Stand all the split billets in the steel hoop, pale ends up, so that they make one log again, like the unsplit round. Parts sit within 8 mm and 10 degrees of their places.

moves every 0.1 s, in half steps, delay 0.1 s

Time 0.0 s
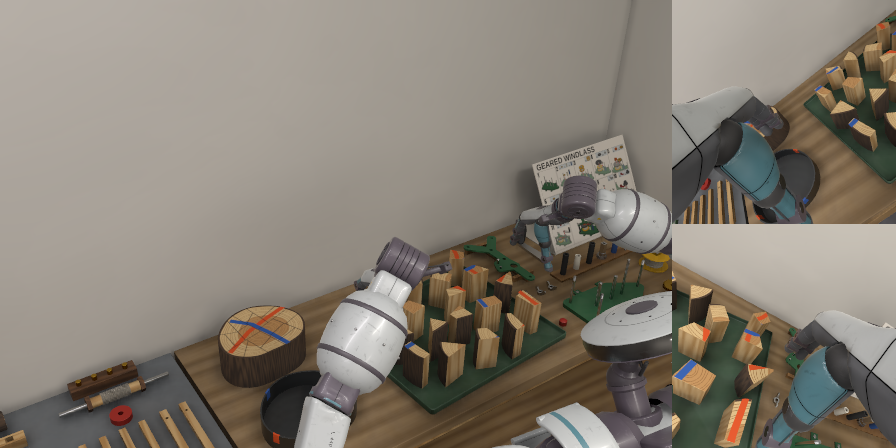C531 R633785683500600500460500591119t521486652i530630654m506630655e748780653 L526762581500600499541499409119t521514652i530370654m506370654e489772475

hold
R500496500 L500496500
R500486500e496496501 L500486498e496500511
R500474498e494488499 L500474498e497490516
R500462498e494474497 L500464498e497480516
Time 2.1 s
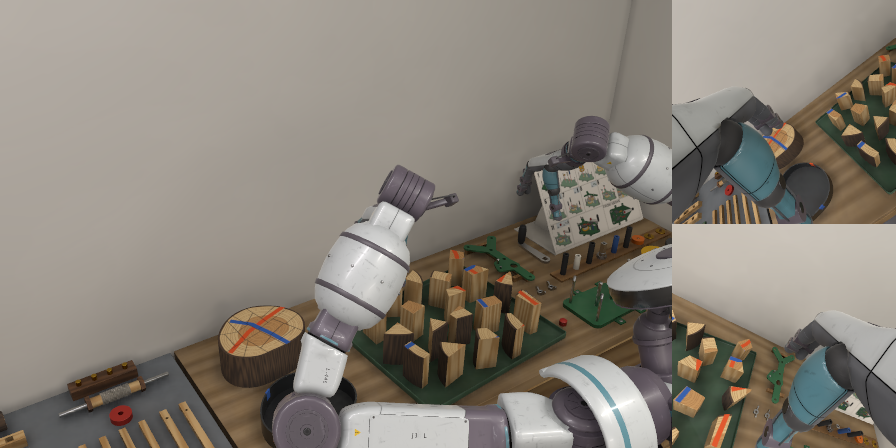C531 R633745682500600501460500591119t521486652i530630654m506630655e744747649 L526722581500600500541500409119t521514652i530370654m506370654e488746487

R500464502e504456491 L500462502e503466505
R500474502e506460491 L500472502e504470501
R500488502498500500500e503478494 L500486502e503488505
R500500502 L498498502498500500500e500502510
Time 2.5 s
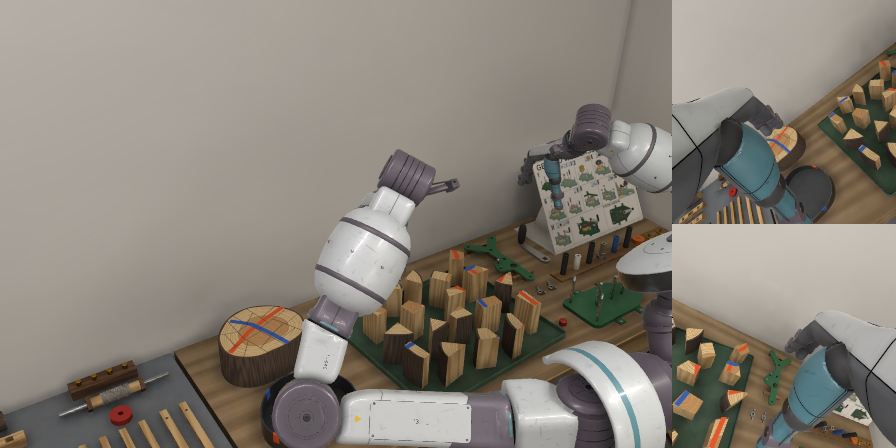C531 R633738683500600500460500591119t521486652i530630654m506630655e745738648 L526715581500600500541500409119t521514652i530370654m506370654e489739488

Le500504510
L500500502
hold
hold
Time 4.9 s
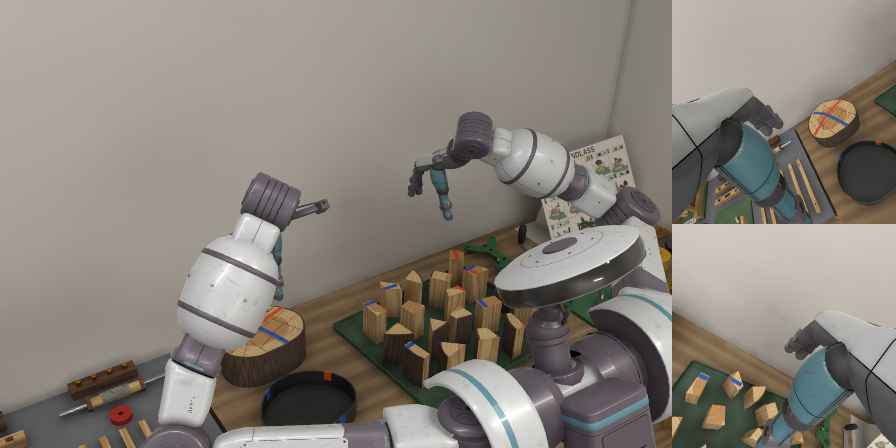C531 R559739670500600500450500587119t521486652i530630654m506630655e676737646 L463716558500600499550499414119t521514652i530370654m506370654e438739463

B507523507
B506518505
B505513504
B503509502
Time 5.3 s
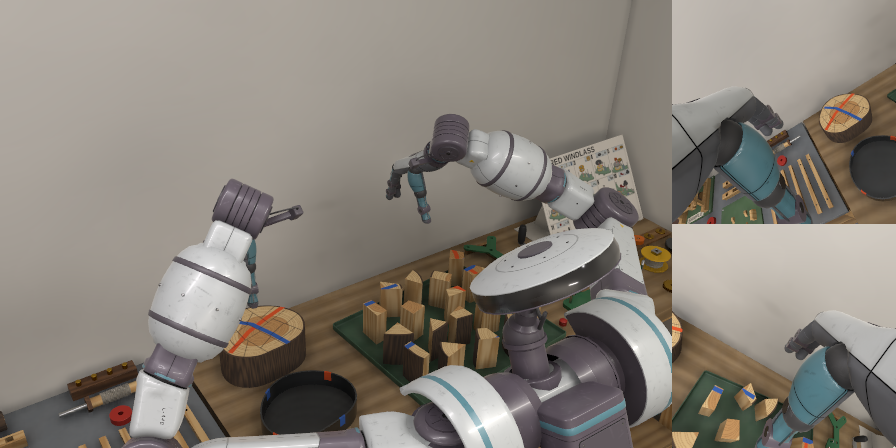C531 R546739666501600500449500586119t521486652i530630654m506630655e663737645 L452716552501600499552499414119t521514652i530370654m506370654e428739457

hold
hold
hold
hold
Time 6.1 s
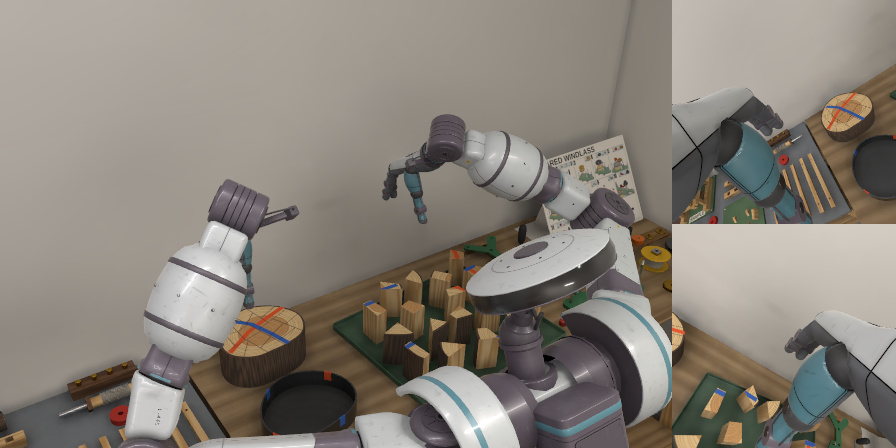C531 R545739666500600500448500586119t521486652i530630654m506630655e660737645 L451716552500600499552499415119t521514652i530370654m506370654e426739456

hold
R505500493 L489500461e512486435
R511500484 L473500422e524486378
R513498474 L460498381
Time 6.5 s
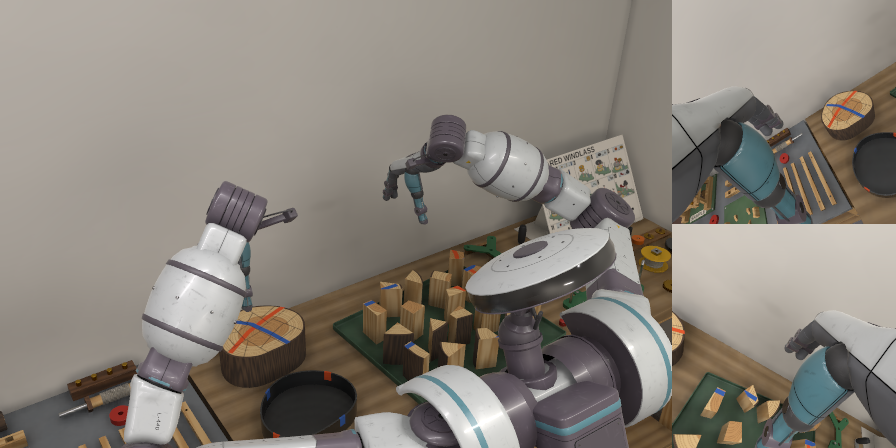C531 R545739666500600499448501586119t521486652i530630654m506630655e661737645 L450716548500600499552499415119t521514652i530370654m506370654e427738452

R513494472 L459498365
R512498478 L462500373
R511500486 L467500399
R507504495 L480500444
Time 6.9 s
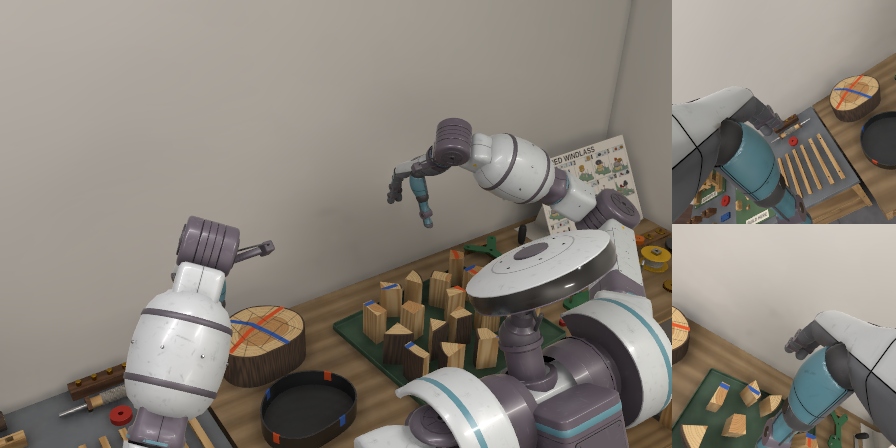C531 R548738660500600500448500586119t521486652i530630654m506630655e663738644 L442716522500600500552500415119t521514652i530370654m506370654e438737419

R502504502 L491500482
hold
hold
L500500500
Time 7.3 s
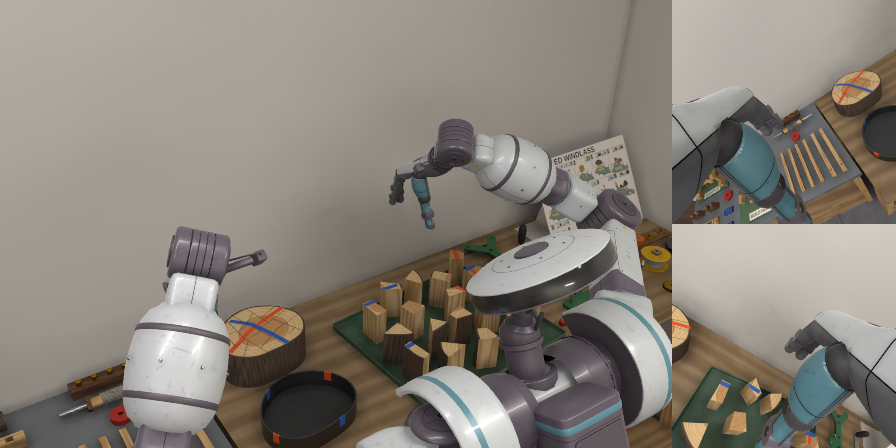C531 R548739660500600500448500586119t521486652i530630654m506630655e664738644 L440716518500600499552499415119t521514652i530370654m506370654e443736409

hold
R503496496 L503498496
R501498496 L503498496
hold
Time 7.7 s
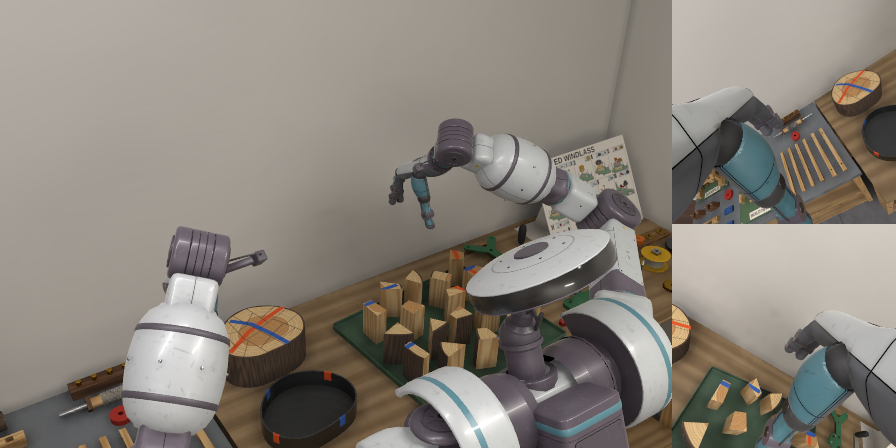C531 R548738660500600500448500586119t521486652i530630654m506630655e664738644 L440715517500600499552499415119t521514652i530370654m506370654e443736409

R500500500
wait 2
L500500500
R498500498
R493502495497500504500
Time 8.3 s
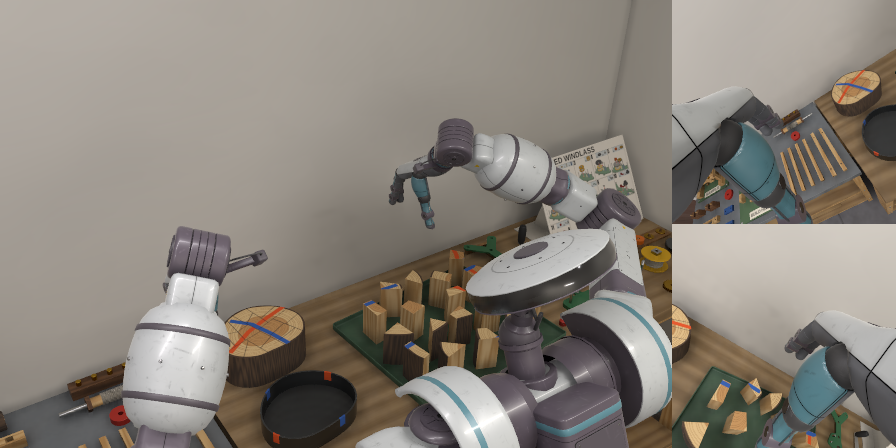C531 R548738660500600500448500586119t521486652i530630654m506630655e664737644 L440715517500600499552499415119t521514652i530370654m506370654e443736409

R485504491495500505500e500498500
R480506488493500507500e494498501
R473506481490500508500e496496501
R468510476486500512500e496498501
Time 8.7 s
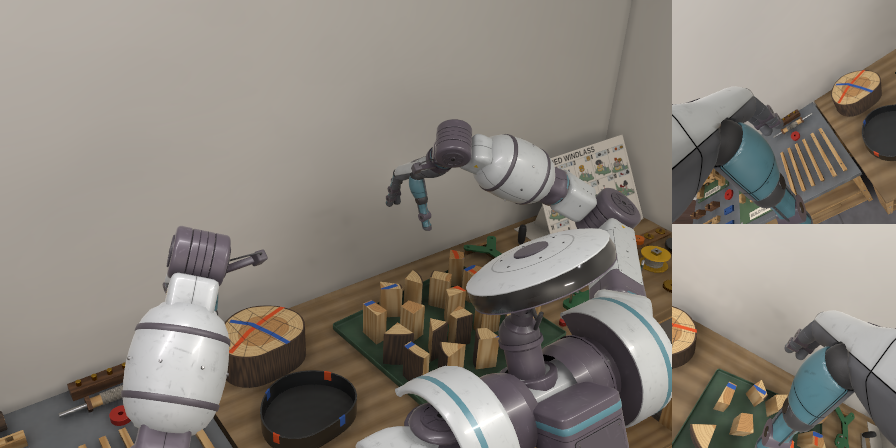C531 R546739658497600497448501586119t521486652i530630654m506630655e663737644 L440715517500600499552499415119t521514652i530370654m506370654e444735409

R463510471483502515500e496500501
R459510468481504517500e491504503
R454510461479504517500e491500503
R451510457474504518500e489500502
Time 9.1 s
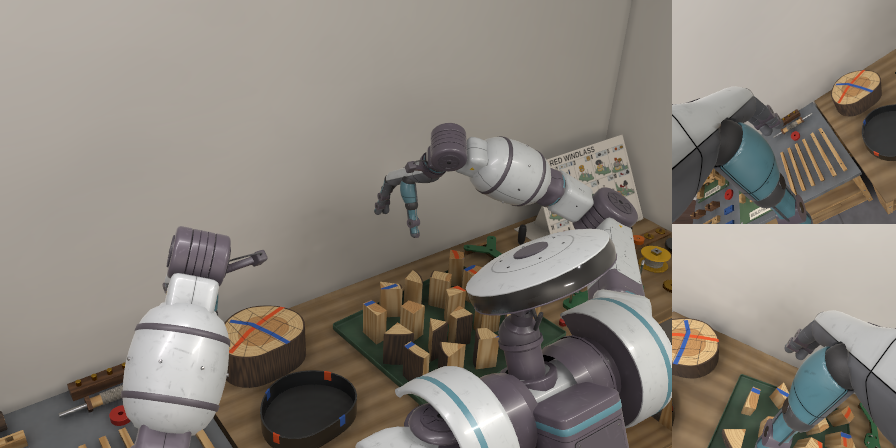C531 R539741653489599487449505586119t521486652i530630654m506630655e661737645 L440715517500600499552499415119t521514652i530370654m506370654e443736409

R448510450470504519500e489502502
R445510445466506522500e489504502
R441506441462508522500e485502503
R442502439458510521500e485502503
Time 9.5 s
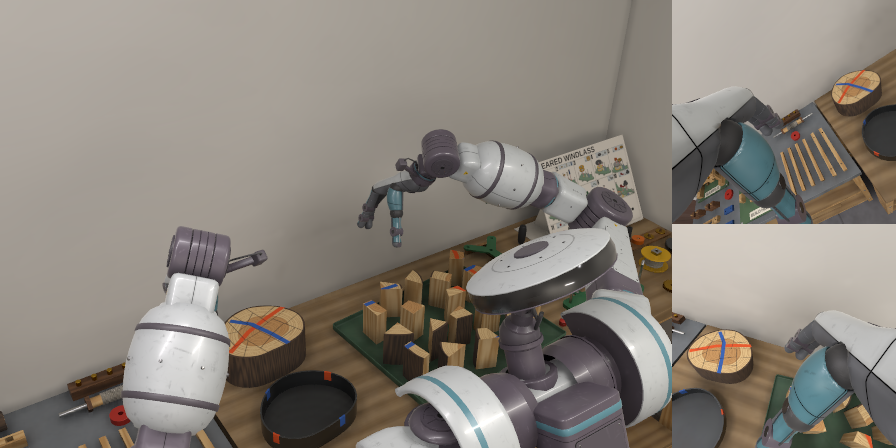C531 R526743641474591467451517585119t521486652i530630654m506630655e659737645 L440715517500600499552499415119t521514652i530370654m506370654e444735409

R441498435454510520500e483500503
R441494431447514521500e487500502
R441490431442516518500e483502503
R441486431438518515500e483500503
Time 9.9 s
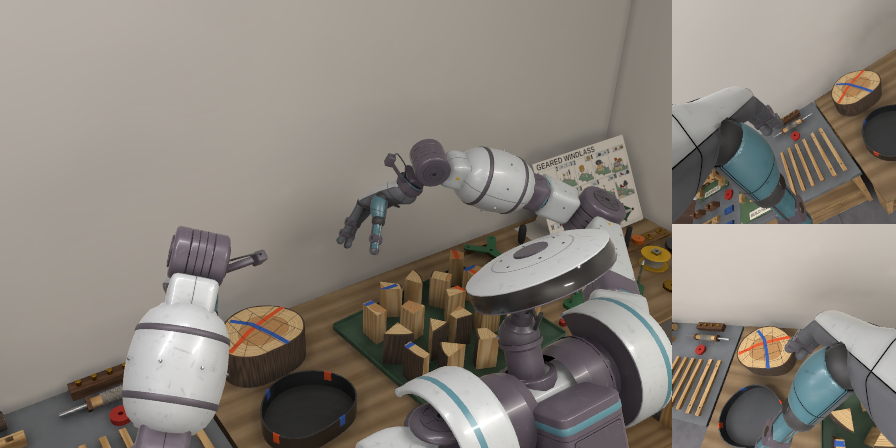C531 R513742626459571443454538580119t521486652i530630654m506630655e655737646 L440715517500600499552499415119t521514652i530370654m506370654e443736409

R441482433434520515500e481500503
R443478435429522512500e481502503
R445476442424522507500e483500503
R446472448420524504500e479500502
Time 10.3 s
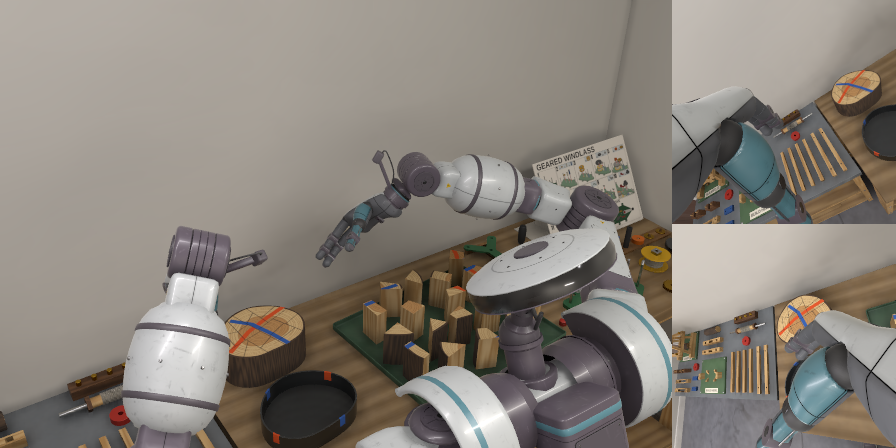C531 R500737611444535425459567562119t521486652i530630654m506630655e651737647 L440715517500600499552499415119t521514652i530370654m506370654e443735409

R447470456417526499500e479500502
R447472464413526497500e479498502
R448472474410528492500e479496502
R448474485407528487500e477496502
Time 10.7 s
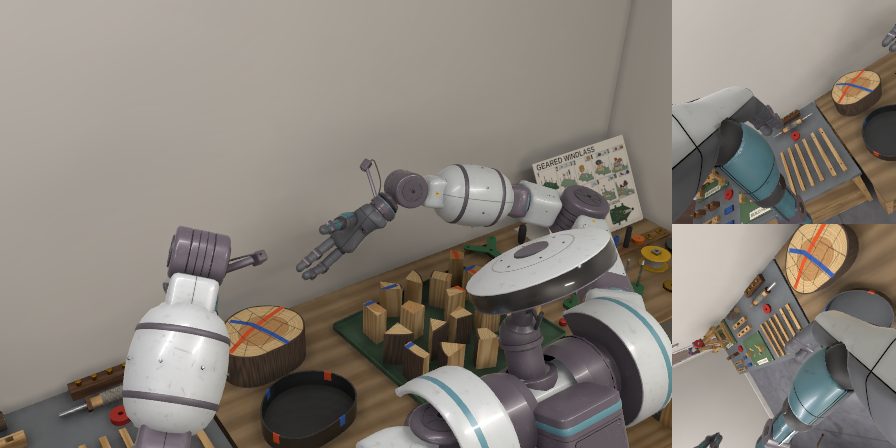C531 R488729602430490429467592520119t521486652i530630654m506630655e646736647 L440715517500600499552499415119t521514652i530370654m506370654e444735409

R448476493403528485500e475496502
R449478501402528482500e471496501
R450480509400528478500e469494501
R451482514397526475500e467492500
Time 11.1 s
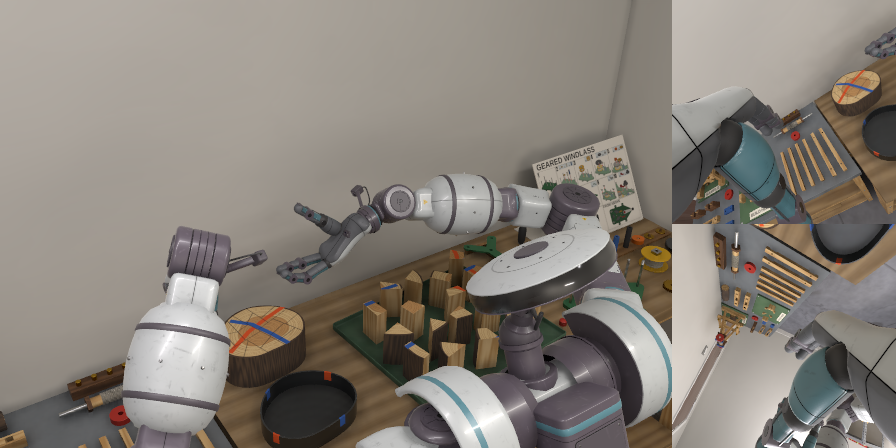C531 R477722601416460464475589462119t521486652i530630654m506630655e640735647 L440715517500600499552499415119t521514652i530370654m506370654e444735409

R451484514395524475500e464488500
R452486516393522475500
R455484514393522475500
R455490512393520473500
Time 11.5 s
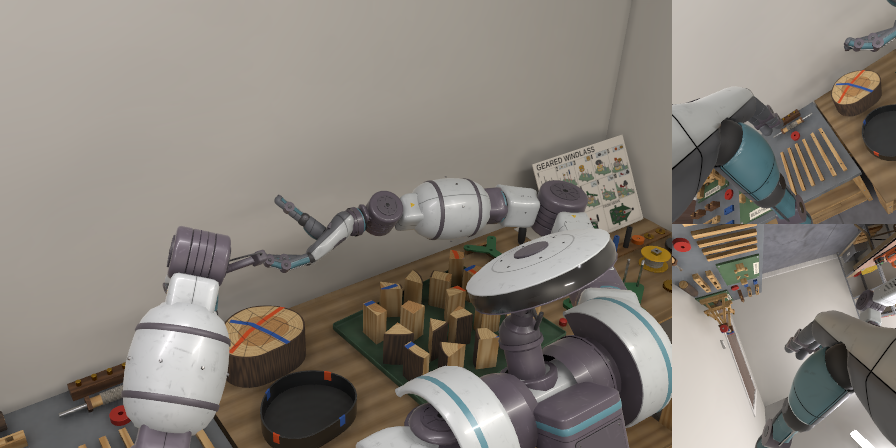C531 R466719606406467510475543413119t521486652i530630654m506630654e633733647 L440715517500600499552499415119t521514652i530370654m506370654e444735409

R459492505393518473500
R461498501393518473500
R464506498393518471500
R466512496395520471500e463474493
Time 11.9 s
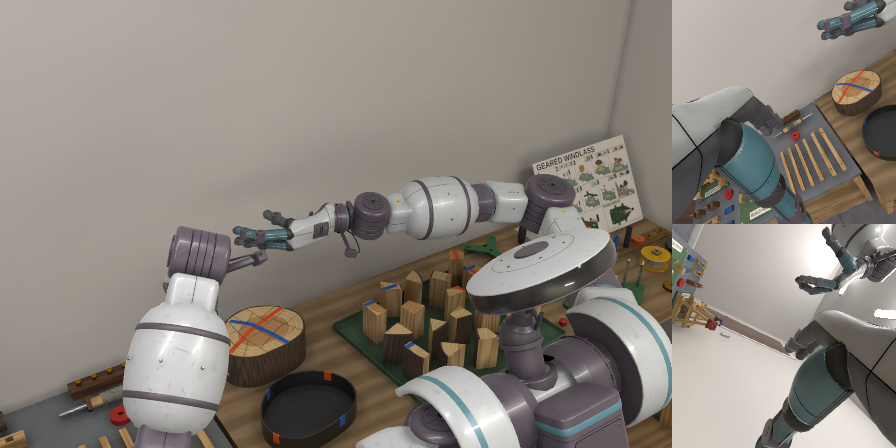C531 R457719609407506536464476410119t521486652i530630654m506630654e625728646 L440715517500600499552499415119t521514652i530370654m506370654e444735409

R469518492397522472500e461472491 Le500500500
R472526487401524472500e459472489
R477522484403526473500e463472489 Le503494494
R483536479406528471500e465476490
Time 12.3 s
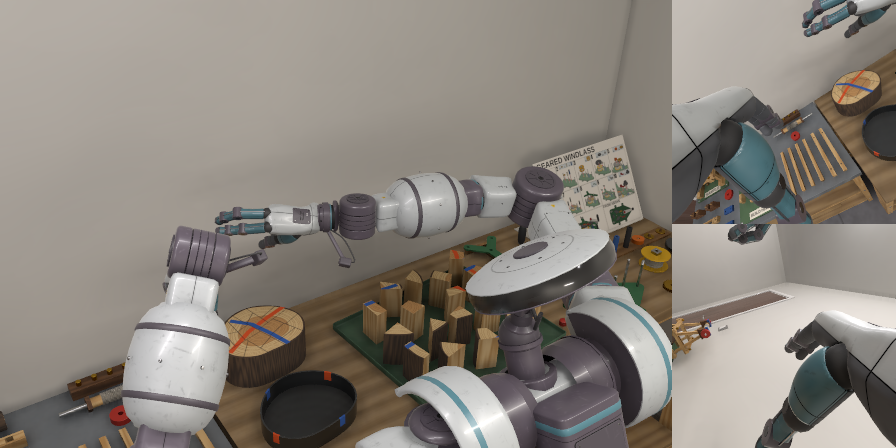C531 R451724608418550528443432454119t521486652i530630654m506630654e617721644 L440715517500600499552499415119t521514652i530370654m506370654e444735409

R486540477408530469500e467478490
R488536474414532470500e466474488
R495542473418534471500e466472488
R499544469422538470500e466472486
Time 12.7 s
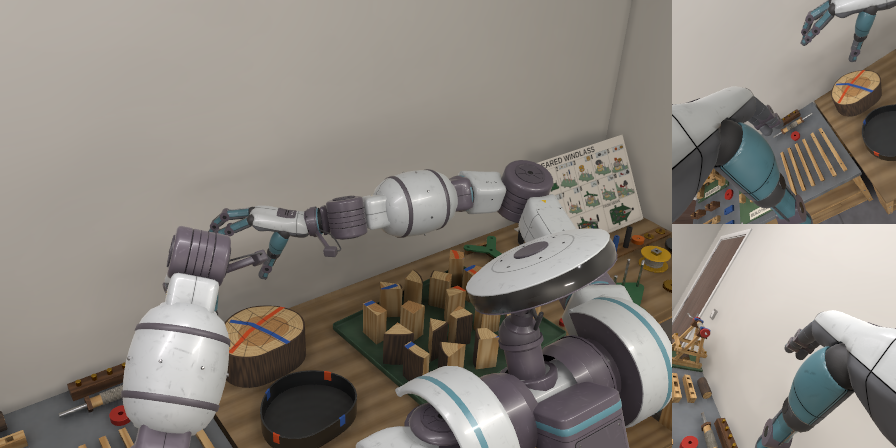C531 R448733602435576500425436516119t521486652i530630654m506630654e609716642 L440715517500600499552499415119t521514652i530370654m506370654e443736409

R505540470428540469500e468472484 Le505494495
R509542471433540468500e470474485
R514548478439542467500e472476485
R517542487447544466500e475470483
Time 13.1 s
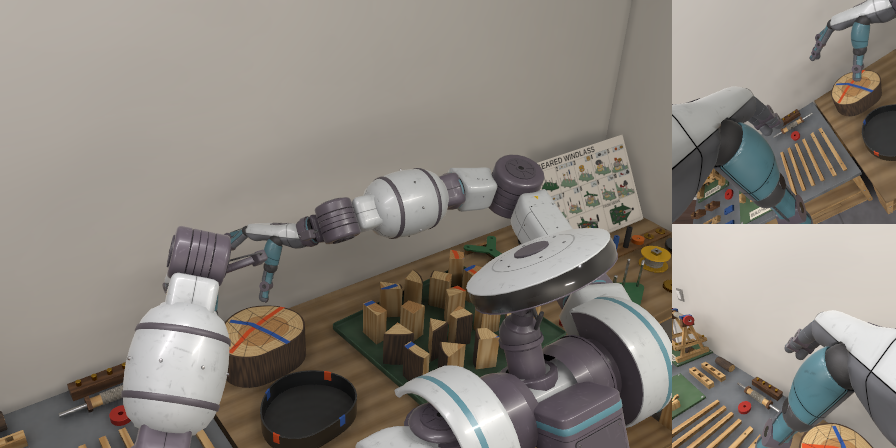C531 R450743594449581472426475563119t521486652i530630654m506630654e603712639 L440716517500600499552499415119t521514652i530370654m506370654e444735408

R521544498454544463500e476478486
R522540504458544464500e472482485
R526536513464544463500e480478486
R529534519470542464500e480480486
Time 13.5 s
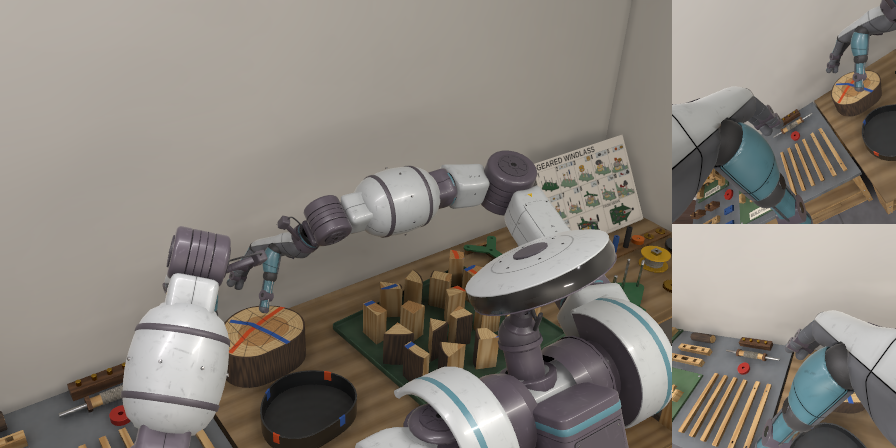C531 R454752593457580458450518585119t521486652i530630654m506630654e598708636 L440715517500600499552499415119t521514652i530370654m506370654e443736409

R532530524474540465500e482486489
R534528528478536466500e483492491
R535522531480534466500e486486489
R535516531484532467500
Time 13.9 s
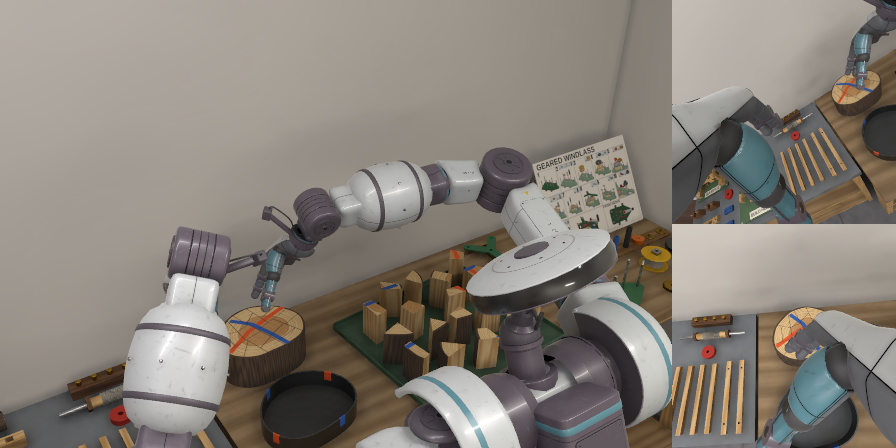C531 R461758597463580452484545588119t521486652i530630654m506630654e595705634 L440715517500600499552499415119t521514652i530370654m506370654e444735408

R534510528485528469500
R532508526487524471500
R530506524486520473500
R527502521488518478500
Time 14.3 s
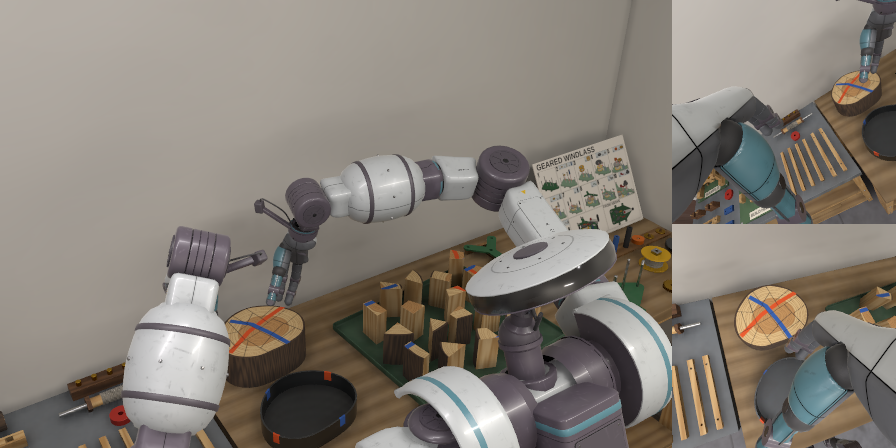C531 R469761602470581449514556582119t521486652i530630654m506630654e593703633 L440715517500600499552499415119t521514652i530370654m506370654e443736409

R523500518491514480500
R522500514493512482500e497492495
R517498509492510486500e493492495
R513496506494508489500
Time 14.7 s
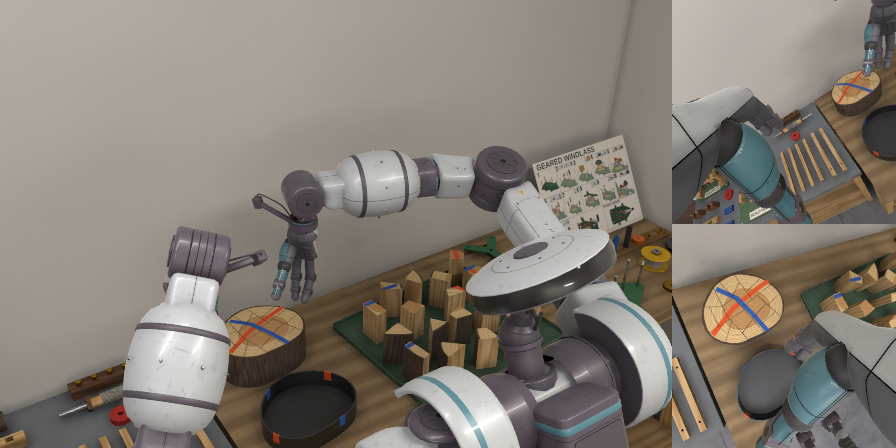C531 R475761606476581446532559575119t521486652i530630654m506630654e592703632 L440715517500600499552499415119t521514652i530370654m506370654e444735409

R511498506495506491500
R507498505497504493500
hold
hold
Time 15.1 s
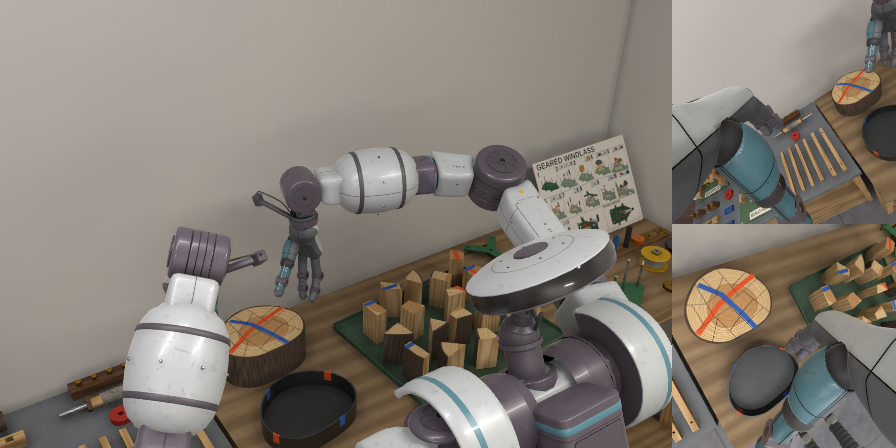C531 R477761607479580444539559570119t521486652i530630654m506630654e591703632 L440715517500600499552499415119t521514652i530370654m506370654e444735409

hold
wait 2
R500502502
hold
hold
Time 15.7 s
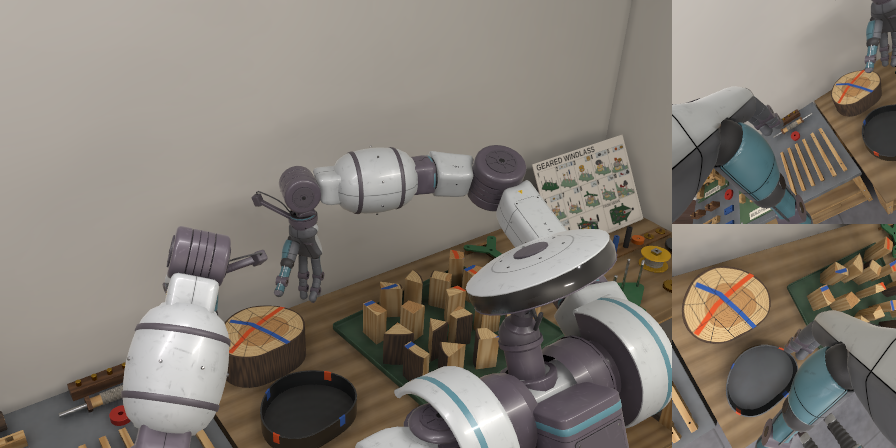C531 R477761607479580444540559570119t521486652i530630654m506630654e591703632 L440715517500600499552499415119t521514652i530370654m506370654e444735409

hold
R480500531
R461500562
R454502573e462510487
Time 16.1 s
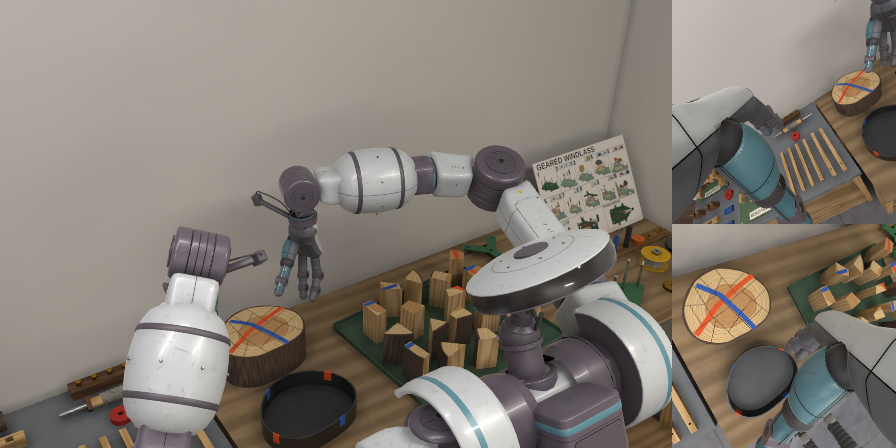C531 R476761609479580445539559571119t521486652i530630654m506630654e590703632 L441715517500600499552499415119t521514652i530370654m506370654e444735409

R461504562
R477500537
hold
hold
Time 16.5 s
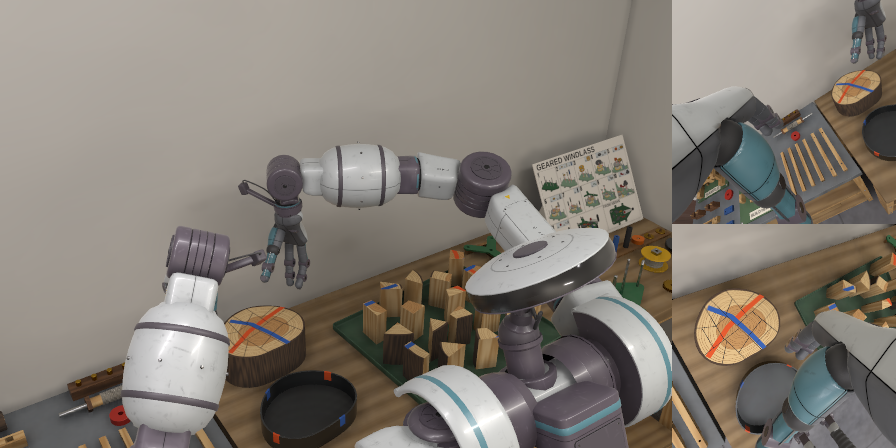C531 R468761621480580444540559570119t521486652i530630654m506630654e583706629 L440716517500600499552499415119t521514652i530370654m506370654e444735408

hold
R533510500508490503500t500502501i500499501m500498500
R569522500515480507500t500505501i500495501m500495500
R606530501521472510500t500508501i500492501m500492500e619488541
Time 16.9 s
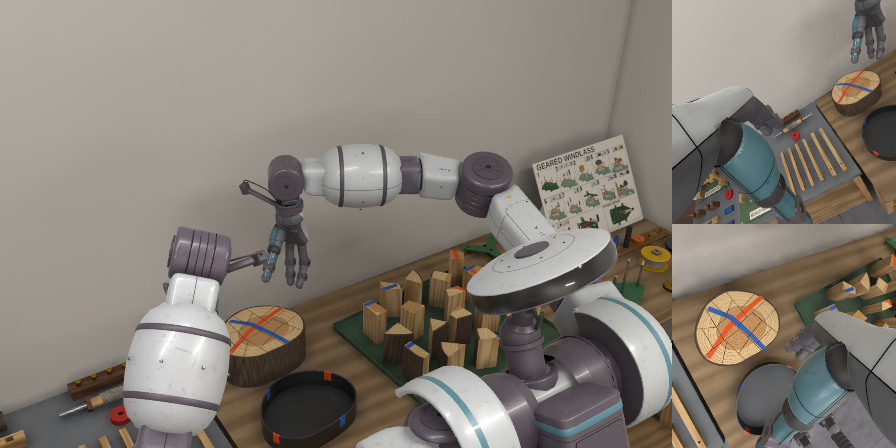C531 R470762621480581445537558572119t521487652i530630654m506630654e586705630 L440715517500600499552499415119t521514652i530370654m506370654e444735408

R624532502524466512500t500510501i500491500m500490500e635490540
R632534499525462510500t500510500i500494499m500489500e642498535
R631536497525462509500t500511500i500497498m500488500e639502527
R628542498523462506500t500511500i500496499m500488500e639512521
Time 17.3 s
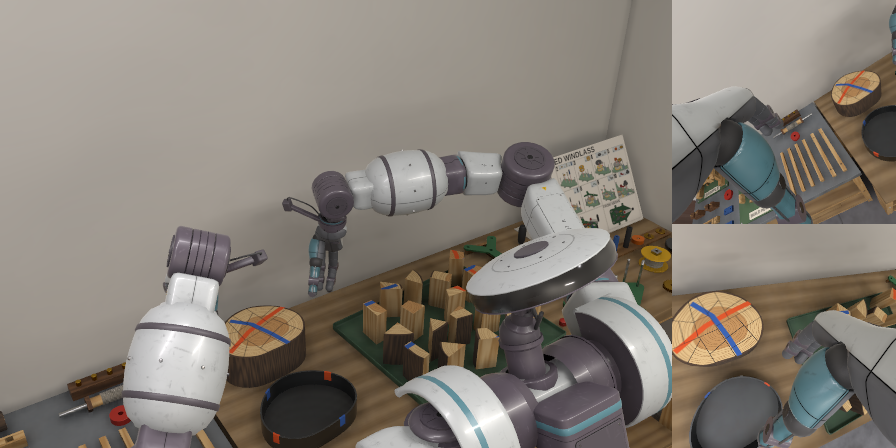C531 R494769622485588456514546587100t522498653i530617656m506619654e612704639 L441715517500600500552499415119t521514652i530370654m506370654e444735408

R626538498523460506500t500511500i500494499m500489500e640514513
R630540499522460504500t500511500i500491500m500489500e641520505
R630538499522460502500t500511500i500489500m500489500
R630540499520458502500i500489500m500495500
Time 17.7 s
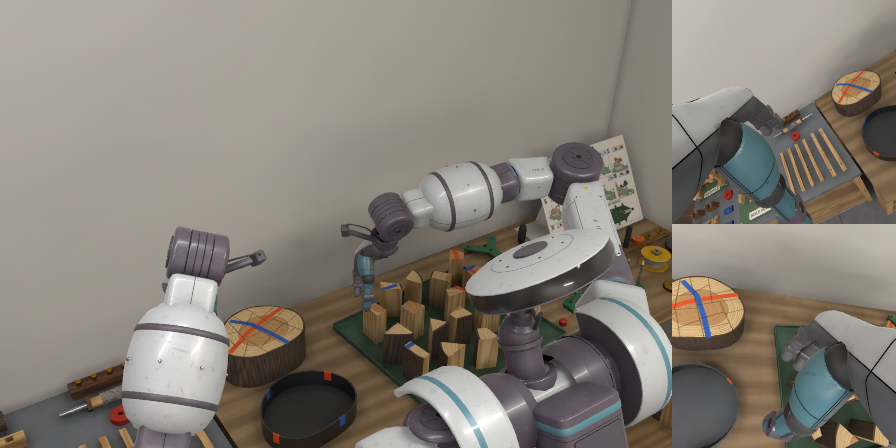C531 R521777622491595469486530594076t522511653i530610654m506605654e642706642 L440715517501600500552499415119t521514652i530370654m506370654e444735408

R628540498518458499500t500503500i500490500m500496500e644542481
R624552500519458497500t500502500i500496500m500498500e645548473
R616560498519458497500t499500500m500499500e640550464
R606570497515460497500t500509499i500494499m500496499
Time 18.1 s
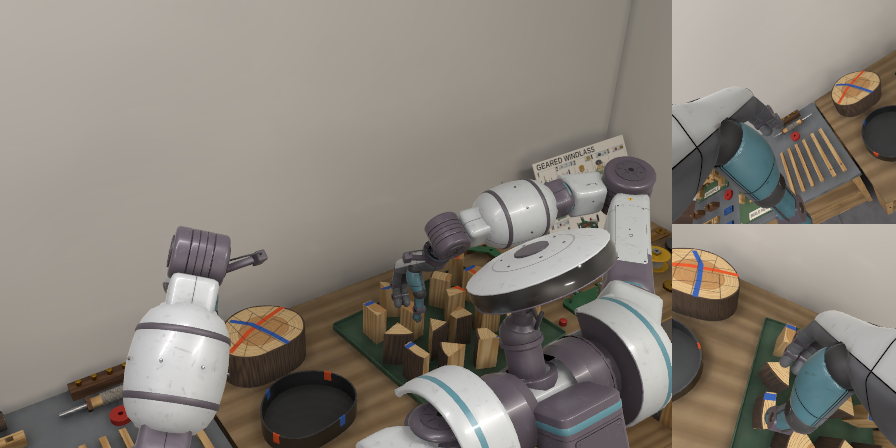C531 R548786623498598482458516589060t522518653i530598655m506598655e672715638 L440715517500600500552499415119t521514652i530370654m506370654e444735408

R590566498515464497500t500501500i500499500m500499500
R571560500511472496500t500506500i500495500m500497500
R551546501509480495500t500496500i500502500m500501500
R526526501505488497500t500497500m500501500
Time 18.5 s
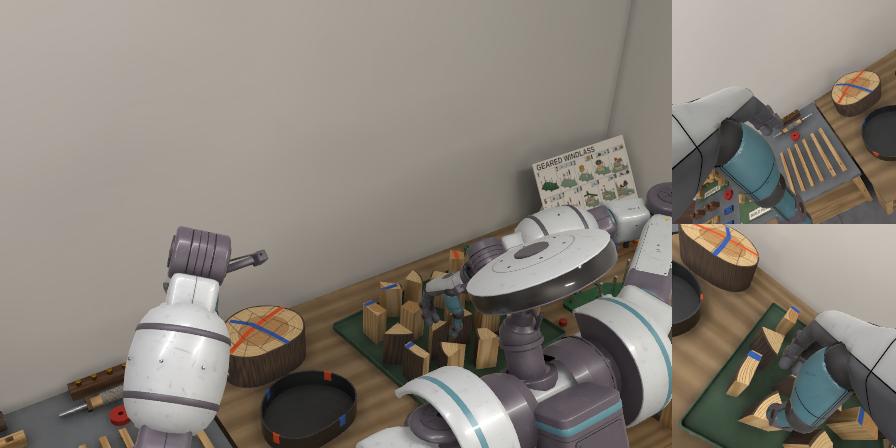C531 R568800623503600493436508576054t521522653i530596654m506596654e696727630 L441715517500600499552499415119t521514652i530370654m506370654e444735408

R506510499
hold
hold
R498520500e491500505
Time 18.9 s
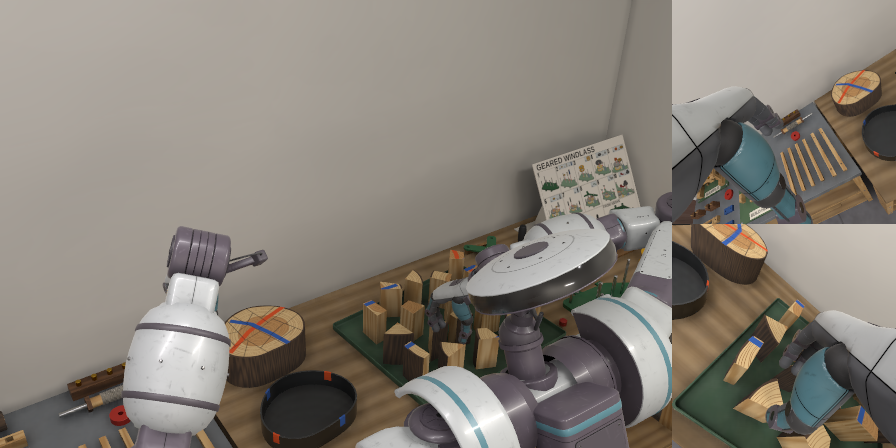C531 R571804623505600495432507573057t521519653i530597654m506597654e699730628 L440715517500600499552499415119t521514652i530370654m506370654e444735409

R496542499498500498500e484506511
R496554499e479512513
R496552499
R496542499
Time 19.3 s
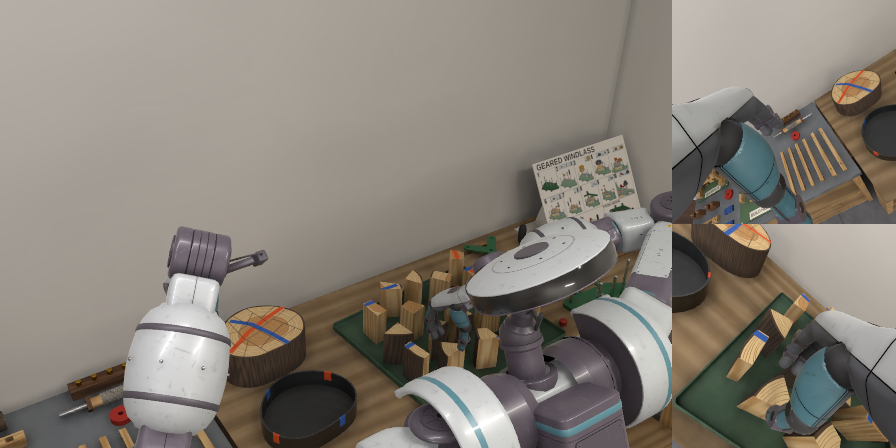C531 R571811623506600494432509573057t521519653i530597654m506597654e697731630 L440715517500600499552499415119t521514652i530370654m506370654e444735409

R500534498
R502518500
hold
hold
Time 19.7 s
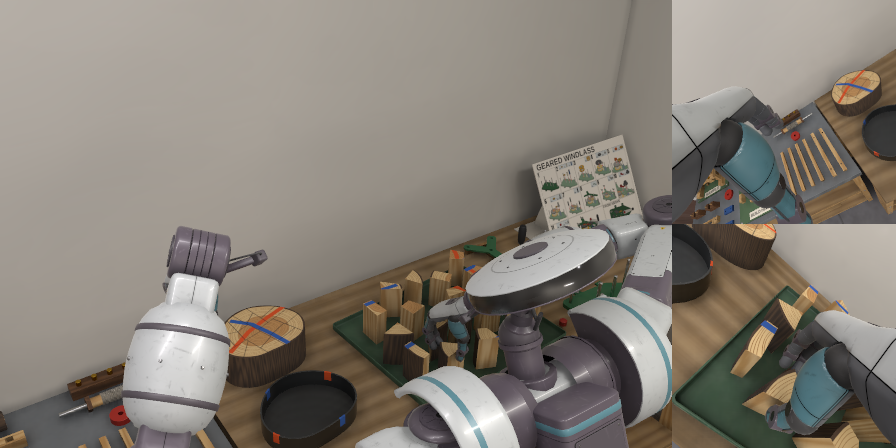C531 R571818622506600494432509573057t521519653i530597654m506597654e696734631 L440715517500600499552499415119t521514652i530370654m506370654e444735409

hold
Rt500504500i500497500m500497500
Rt500505500i500496500m500495500
Rt500505500i500496500
Rt500504500i500496500m500495500
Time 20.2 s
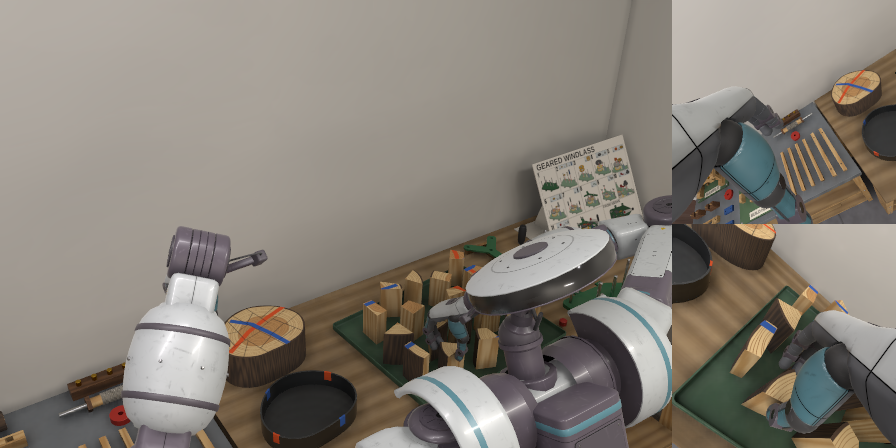C531 R571818623506600495432508573051t521522653i530594654m506593654e696734631 L440715517500600499552499415119t521514652i530370654m506370654e444735409

Rt500504500i500496500m500496500
Ri500496500m500496500
Rt500499500i500496500m500495500
Ri500496500m500501500
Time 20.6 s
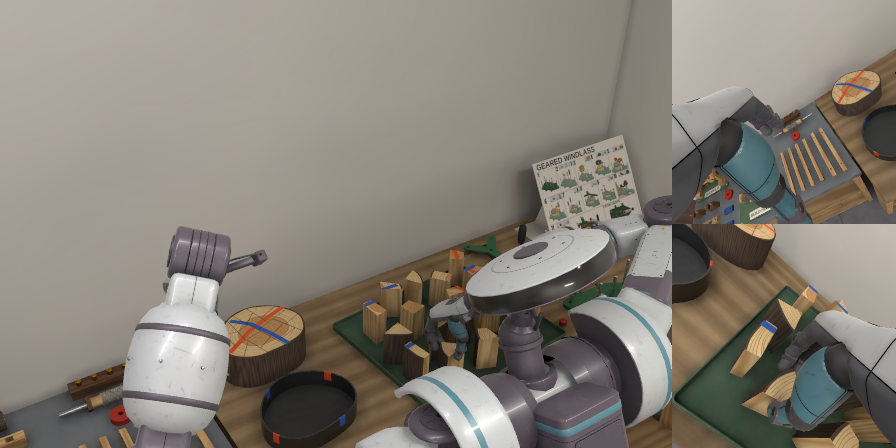C531 R571818623506600495432508573044t521525653i530590654m506589654e696734631 L440715517500600499552499415119t521514652i530370654m506370654e444735409

Rt500506499i500498500m500499500
Rt501515498i500496499m500498499
Rt502520496i500492498m500495498
Rt501517497m500494498
R500482500t501516497i500490498m500491498
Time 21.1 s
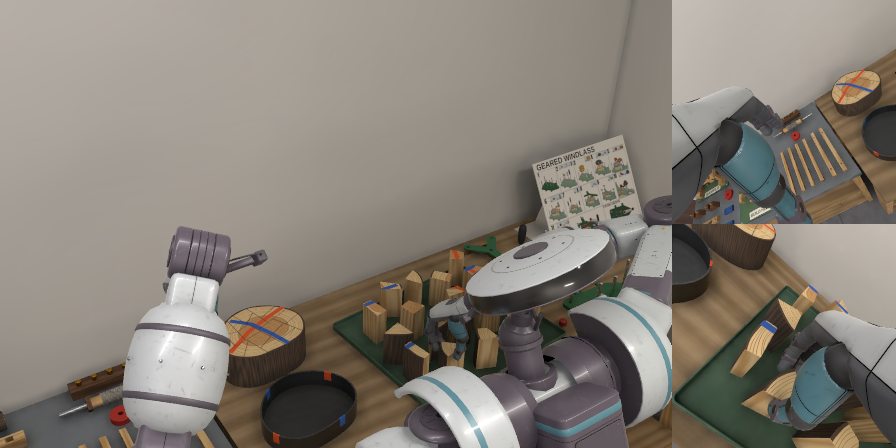C531 R571818623506600495432508573041t522528653i530588654m506589654e696734631 L440715517500600499552499415119t521514652i530370654m506370654e444735409

R500448500
R500410500m501491498e512462490
R500384498e511450484
R489382494500494500500e500448490
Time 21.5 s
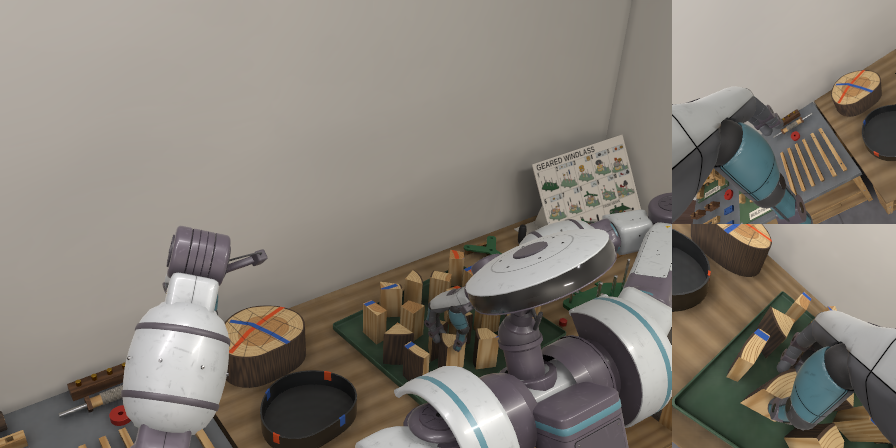C531 R571808623506600494432508573038t522529653i530586654m505589655e697731630 L440715517500600499552499415119t521514652i530370654m506370654e444735409

R470400488500482500500e484456501
R438432481500468500500e458456519
R406464469500452502500e423464535
R381486461500442502500e396468547 Le500500500
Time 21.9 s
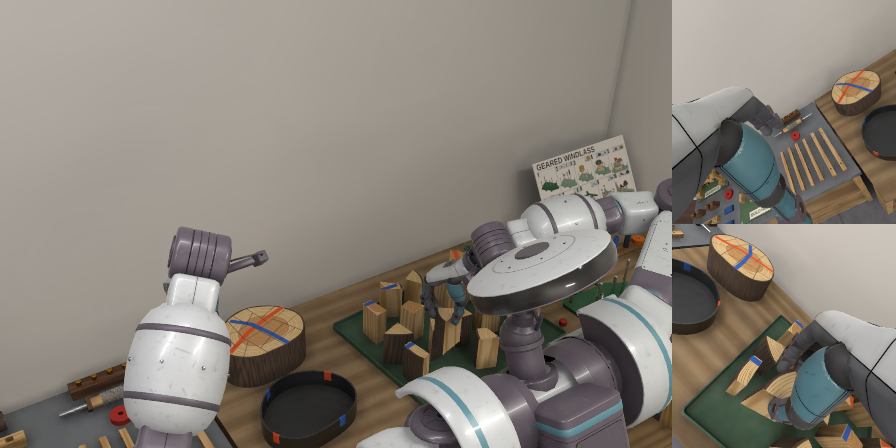C531 R565788620506600496424508564038t522529653i531586654m505589655e694721630 L441715517500600499552499415119t521514652i530370654m506370654e444735409

R372498457500440502500e382476548
R372502453500440502500e375482543
R375498451499438504500e376490537
R378500446499438504500e371494530
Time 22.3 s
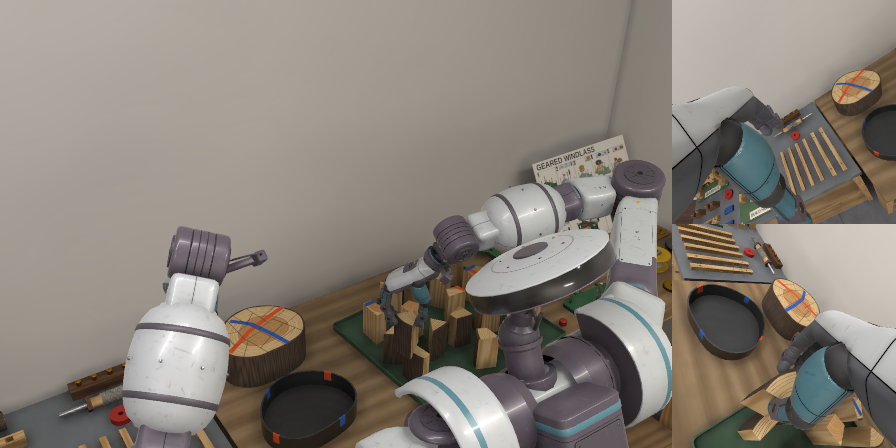C531 R539786612507600499404507528038t522529653i531586654m505589655e670715639 L440716517500600499552499415119t521514652i530370654m506370654e443736409

R381500438500438502500e364500524 Le503498496
R387504425500438500500e364510521
R393496416500438502500e364510510
R405506404500440500500e365526504
